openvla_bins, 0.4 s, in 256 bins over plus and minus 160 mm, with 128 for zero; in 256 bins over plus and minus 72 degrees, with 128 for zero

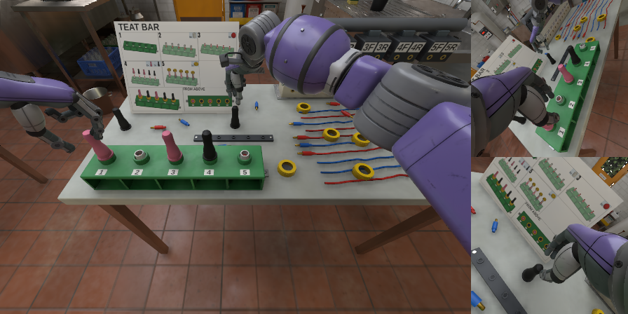R -1 -193 587, 1 65 76, -37 -71 60, 32, tips 15 24 125, 23 70 125, 7 71 125, -10 40 66. L -289 -34 344, 0 64 77, -65 58 -49, 32, tips 15 -23 125, 23 -70 125, 6 -71 125, -10 -40 66. Base. Head 0 50. Camera 1243, 0 -64 -77

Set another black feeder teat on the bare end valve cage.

128 134 136 128 127 129 85 128 128 128 128 128 128 128 128 128 128 128 128 128 128 128 128 128 128 85 128 128 128 128 128 128 128 128 128 128 128 128 128 128 128 128 128
